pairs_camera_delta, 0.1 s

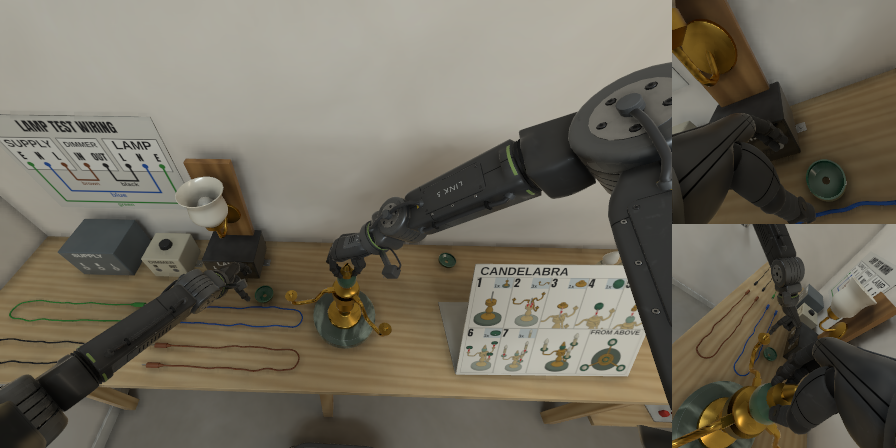R 20 106 626, 1 67 74, -97 -16 16, 18, tips 8 21 104, 20 49 105, 4 53 105, -9 36 47, -18 35 42. L -243 165 787, 30 58 76, 22 73 -65, 70, tips 12 2 105, 20 -80 105, 5 -80 106, -8 -34 55, -18 -32 50. Base. Head 3 49. Camera 1582, 0 -66 -75

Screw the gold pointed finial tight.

R: position x=+1 y=-1 z=+1 rotation rx=+0.0 ry=+0.2 rz=+0.0 grip=-15 thumb thumb_x=+9 thumb_y=+31 thumb_z=-13 index index_x=-3 index_y=-12 index_z=-5 middle middle_x=+0 middle_y=-18 middle_z=-9 ring ring_x=+0 ring_y=+0 ring_z=+0 little little_x=+0 little_y=+0 little_z=+0 | L: position x=+0 y=+0 z=+1 grip=-1 thumb thumb_x=+0 thumb_y=+0 thumb_z=+0 index index_x=+0 index_y=+0 index_z=+0 middle middle_x=+0 middle_y=+0 middle_z=+0 ring ring_x=+0 ring_y=+0 ring_z=-1 little little_x=+0 little_y=+0 little_z=-1 | base forward=+0 left=+0 turn_left=+0.0 | head pan=-0.1 tilt=+0.0
